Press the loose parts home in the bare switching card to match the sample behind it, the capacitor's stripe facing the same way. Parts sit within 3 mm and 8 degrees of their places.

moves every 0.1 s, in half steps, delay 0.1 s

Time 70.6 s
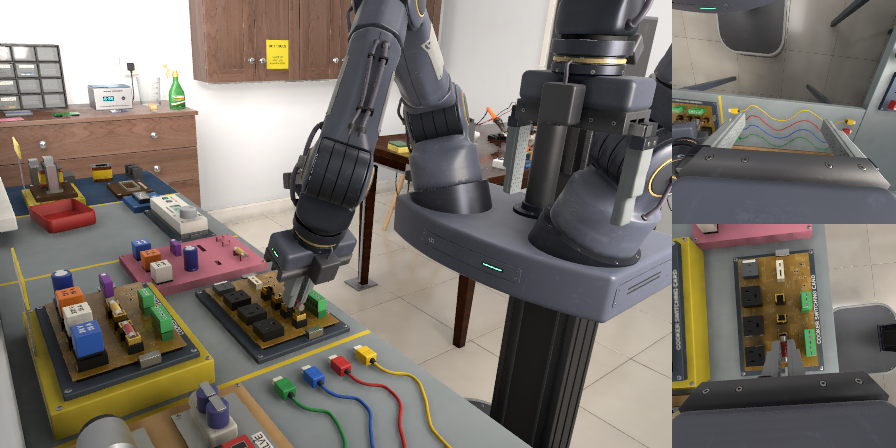C521 R490593415476591535582500558009e522489452 L562542376500600500559500420110e630459408

hold
hold
R499500504
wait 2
R499498502
hold
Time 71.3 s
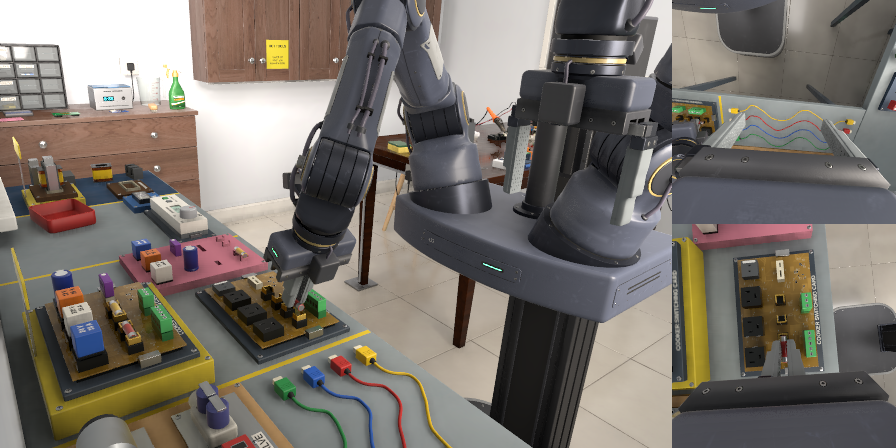C521 R489594416476591534582500558009e522489453 L562542376500600500559500420110e630459408

hold
R501500503
R498502503
R498504503
R499506502
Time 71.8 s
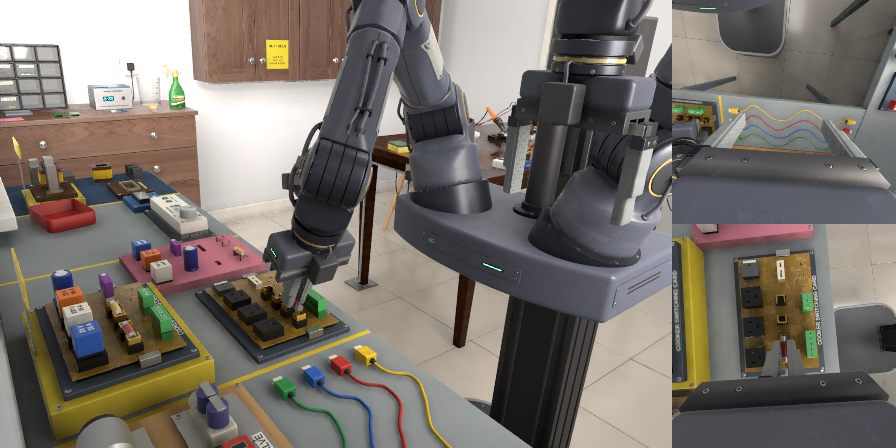C521 R489594416476591534582500558009e522489453 L562542376500600500559500420110e630459408

R501512503e507506490
R501520503e506510487
R501526503e501516488
R498534503e495520489
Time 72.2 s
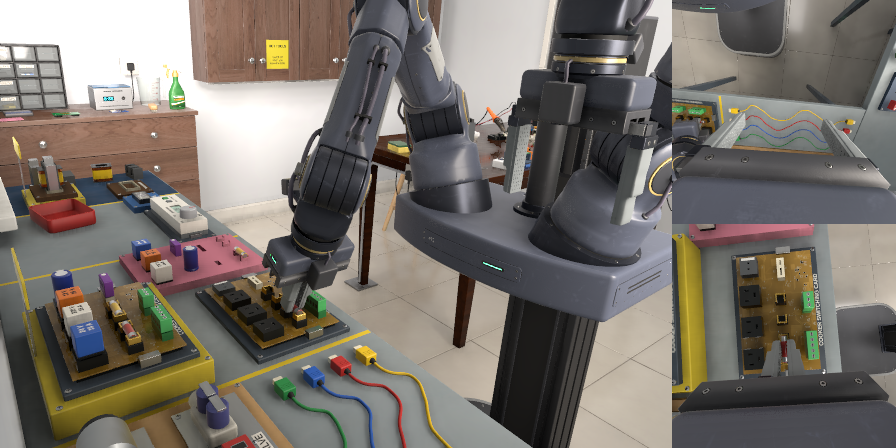C521 R489596416475590535582500558009e522490451 L562542376500600500559500420110e630459408

R498532503e494516491
R498524503e495510494
R499512502e497504501
R501498503e498496506
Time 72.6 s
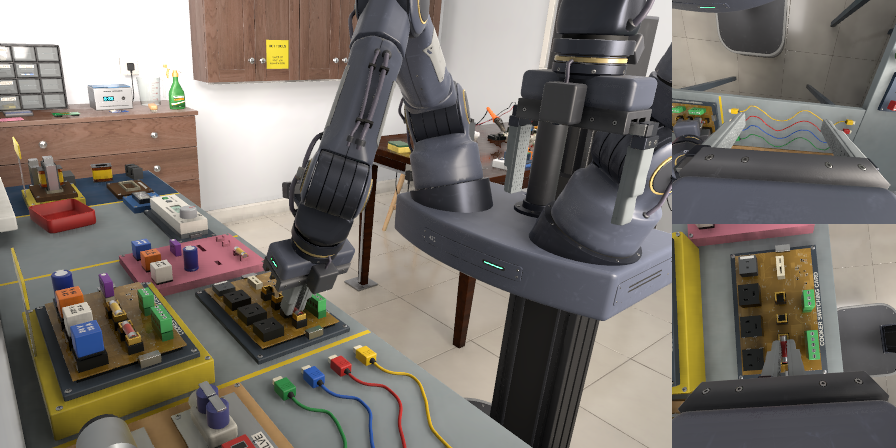C521 R489597416475590535582500558009e522491450 L562542376500600500559500420110e629458408

R501494503
hold
hold
hold
